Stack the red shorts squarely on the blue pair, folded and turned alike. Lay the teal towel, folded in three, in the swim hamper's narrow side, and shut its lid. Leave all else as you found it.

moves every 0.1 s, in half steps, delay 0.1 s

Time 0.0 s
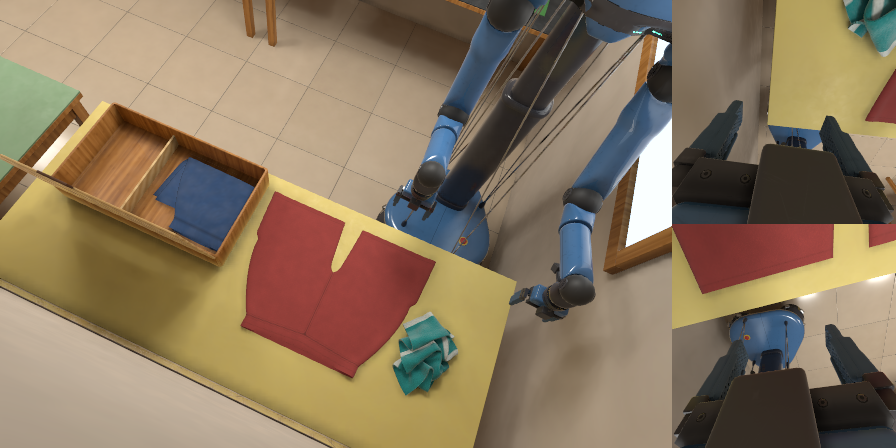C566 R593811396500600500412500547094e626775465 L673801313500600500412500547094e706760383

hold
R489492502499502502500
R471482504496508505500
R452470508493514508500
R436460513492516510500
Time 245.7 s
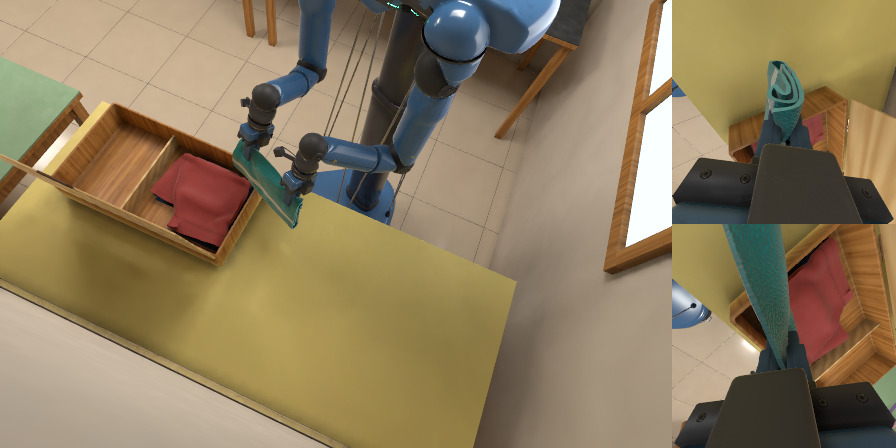C566 R461793432473593477428464440012e510776507 L493793393473593477428464441012e577776424

B502486487
R506498496 B502494495
B503497496
B508494491
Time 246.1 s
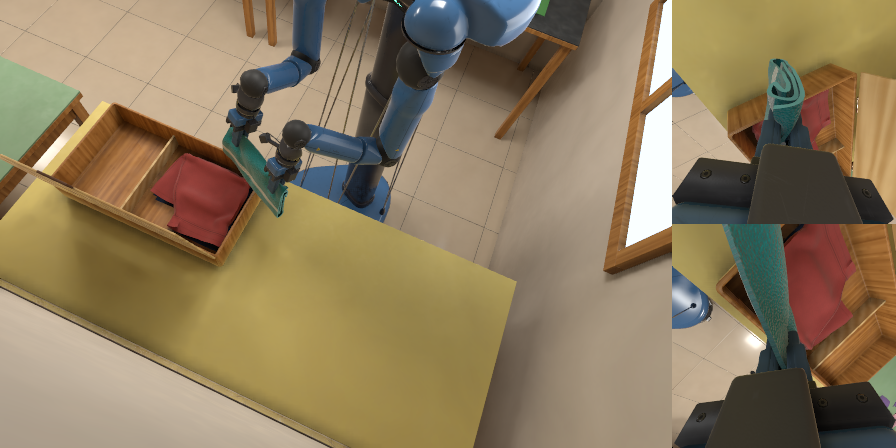C566 R454793441472593478426464444012e506776514 L484793401472593478425464444012e570776428

R498500499500502500500 B513488485
R490502503 B518483480
B523479474
B527476469
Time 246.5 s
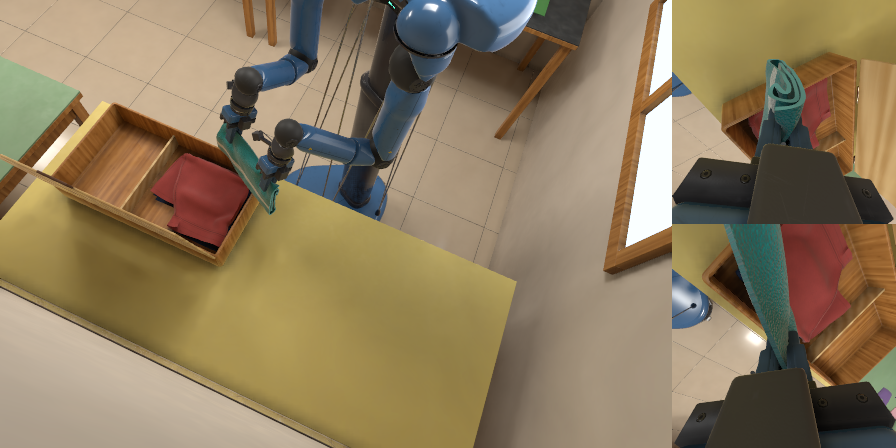C566 R447792445470593480423464447012e500776517 L475793404470593480423464447012e560776429

B530473465
B532470462
B534468459
B536466457
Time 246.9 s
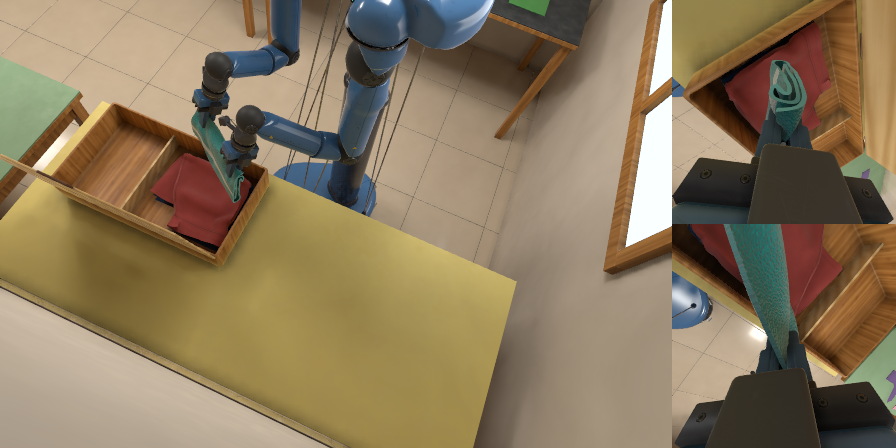C566 R424793460468593483418464456012e486776525 L448793416468593483418464456012e536776430

B538465456
B538465455
B537465455
B536466457
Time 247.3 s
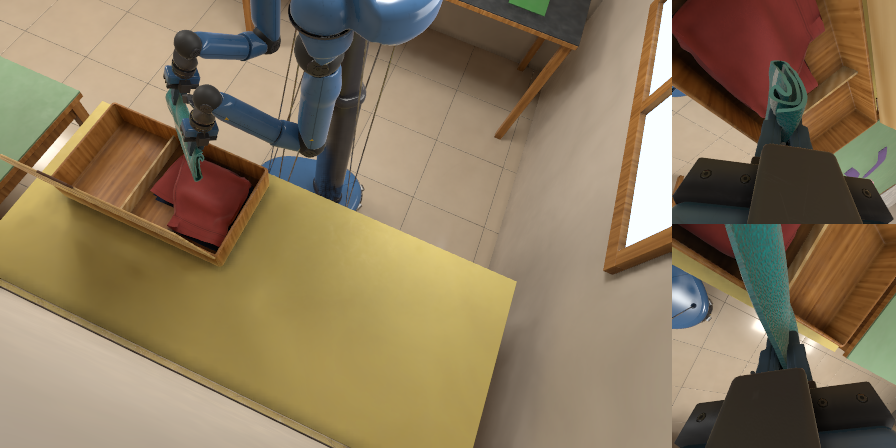C566 R399793481466593487412464468012e470776537 L417793434466593487413464467012e507776436

B534469460
B531472463
B528474466
R504498499 B525477471
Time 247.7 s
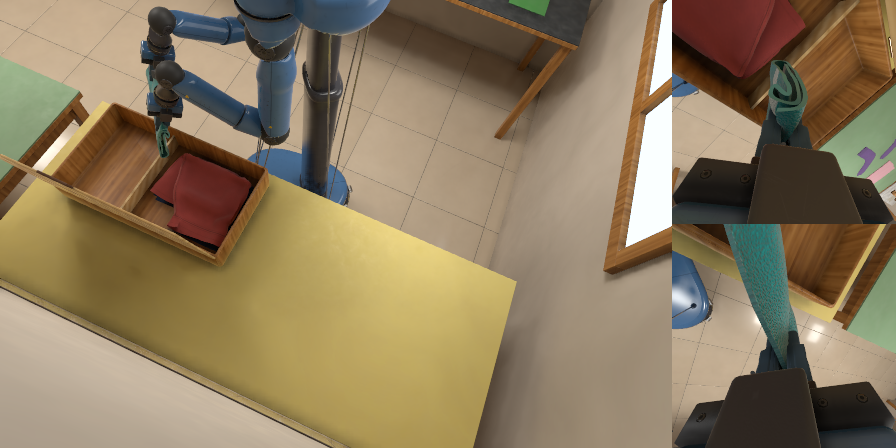C566 R379793503465593492409464479012e457776550 L391793455465593492409464479012e480776446

B521481476
B516485481
B511490486
B506495492
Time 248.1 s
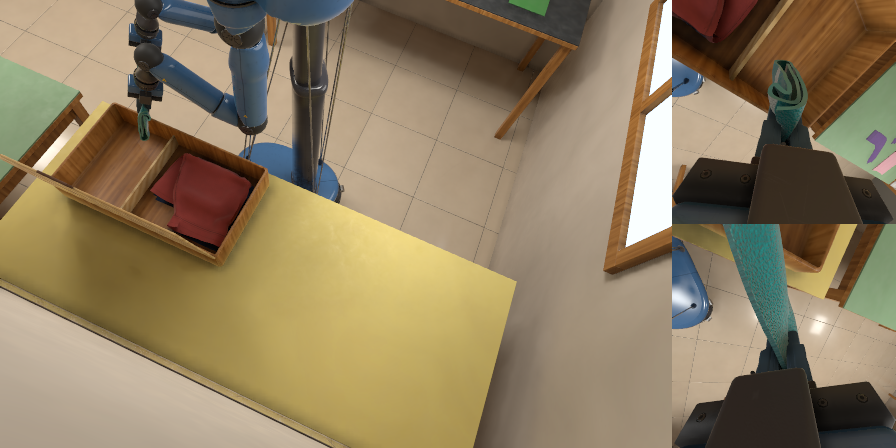C566 R368793519465593494408464486012e450776559 L376793470465593494408464486012e465776453

hold
hold
hold
hold
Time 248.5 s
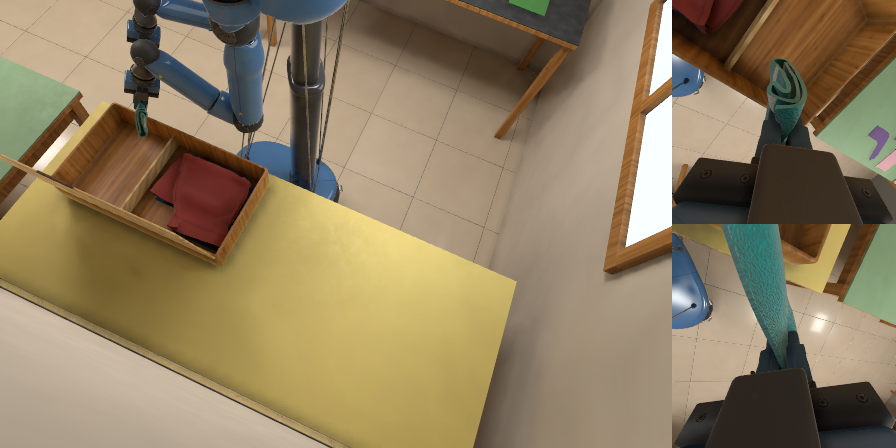C566 R368793521464593495408464487012e449776560 L374793472464593495408464487012e462776454

hold
R497500501 L497500501
R496500492500504500500 L492500493500504500500
R493498483499506502500 L485498482500506500500
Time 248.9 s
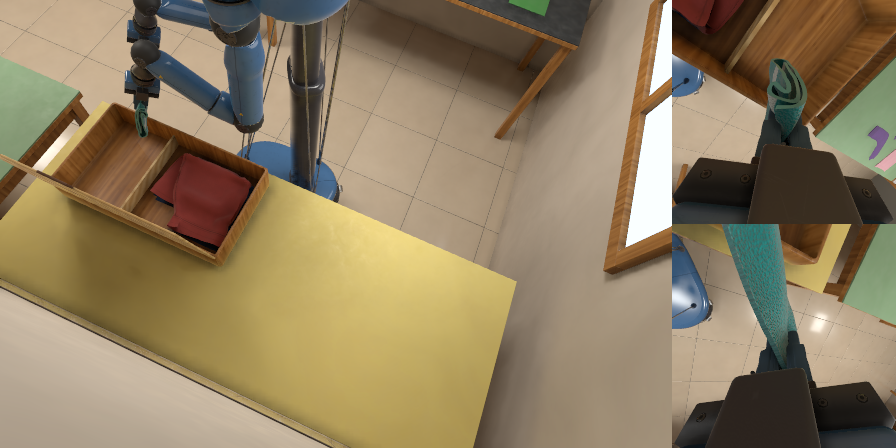C566 R367793521464593495408464487012e449776560 L374793472465593495408464487012e462776454

R489498472499510502500 L476498472499508502500
R486498469499512502500 L469498468499512502500
R484498469499512502500 L465500466499514502500
R483500466499512502500 L465498468499512502500
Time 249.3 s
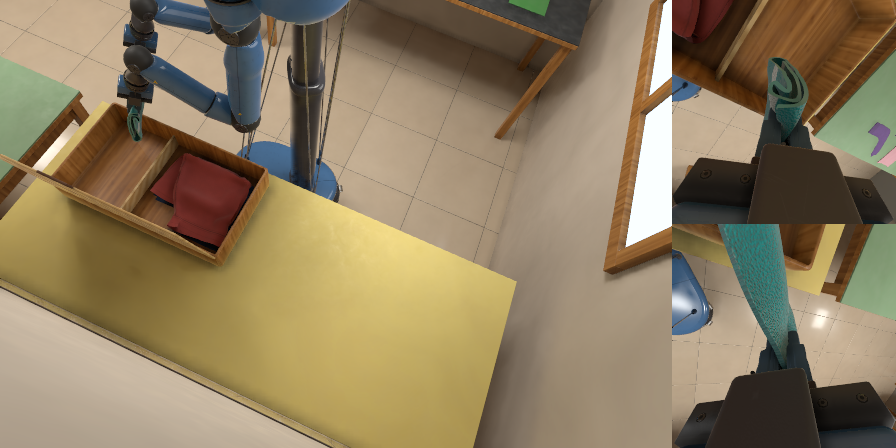C566 R365793516463593498407463494012e445776557 L369793466464593498407464493012e459776455

R482500468499512502500 L466498471499512502500
R484498469499512502500 L466498471499512502500
R486498467499512502500 L465498468497512501500
R487498465499512502500 L465498468497512501500
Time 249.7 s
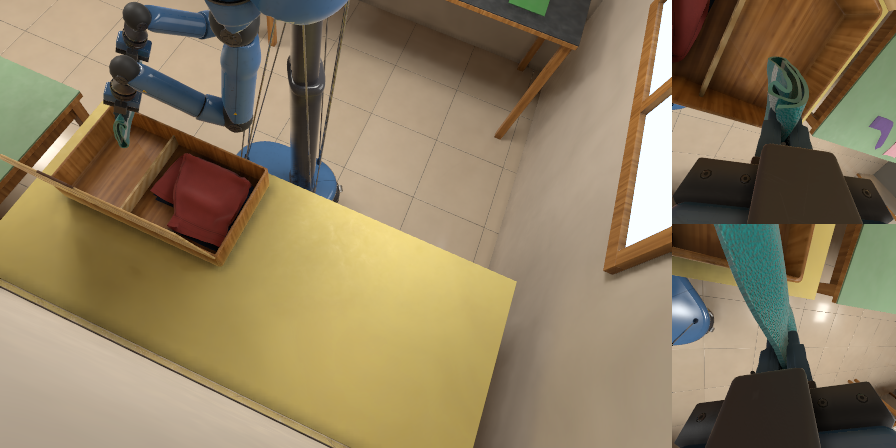C566 R361793509462592501408462502012e439775552 L361793459463593501407463501012e453776455

R484498467499512502500 L465500468499512502500
R483498466499512502500 L464500470499512502500
R482500468499514502500 L466500471499512502500
R484500467499514502500 L464498470499512502500
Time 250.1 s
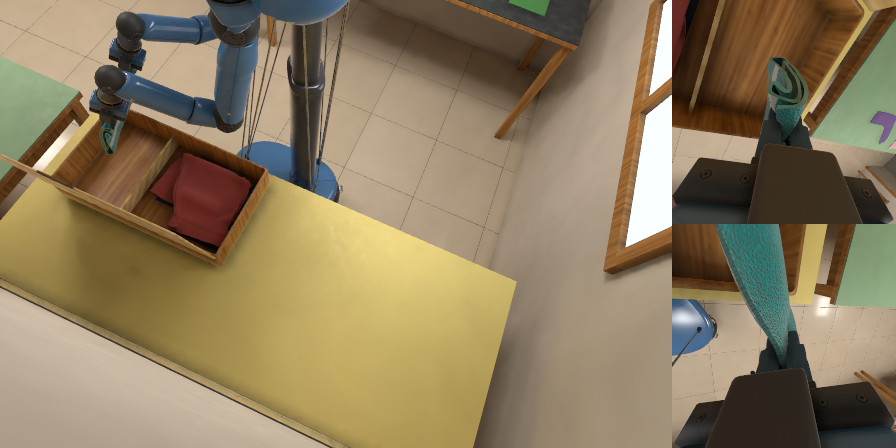C566 R357793501461592505409461510011e434774546 L353793452462592504408462509012e446775453

R484498467499512502500 L464498470501514503500
R483498464499512502500 L462498469501514503500
R481500463499514502500 L460498469499514502500
R481500463499514502500 L460500469499514502500
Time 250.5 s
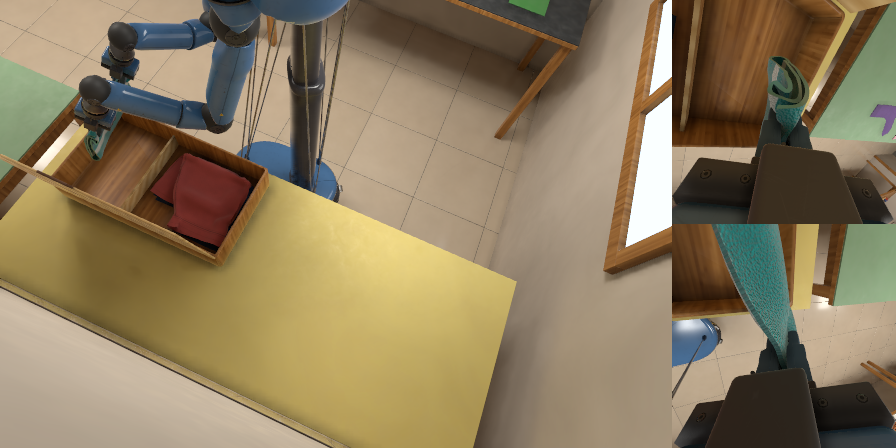C566 R354793493461592508410460519011e428771540 L344793446461592508410461518012e439773450

R483500464499512502500 L462500471499514504500
R484500467499512502500 L462500471499514504500
R485500471499514502500 L463500474499512502500
R486502474499514502500 L464500476501512503500
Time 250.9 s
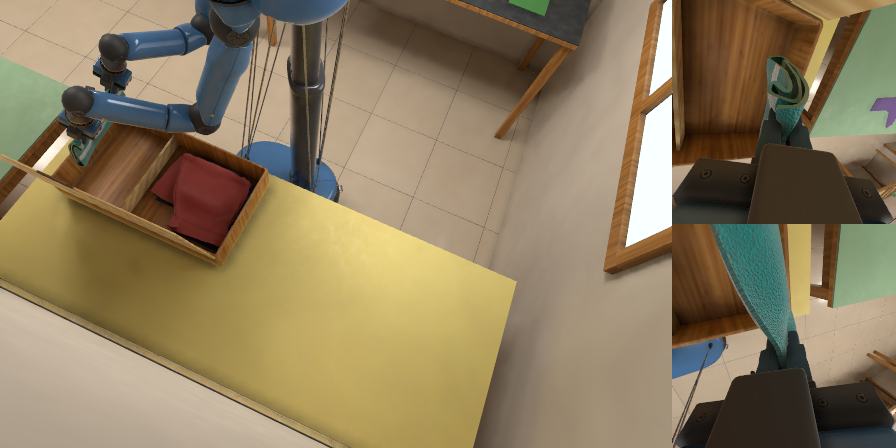C566 R349793485461591512413459528011e423768533 L335793439461591512413459527012e431770447

R487506476499510502500 L466502481499514502500
R488508481499508502500 L468506484499512502500
R486518486500508500500 L468518488499508502500
R483528489500506500500 L471528492500506500500
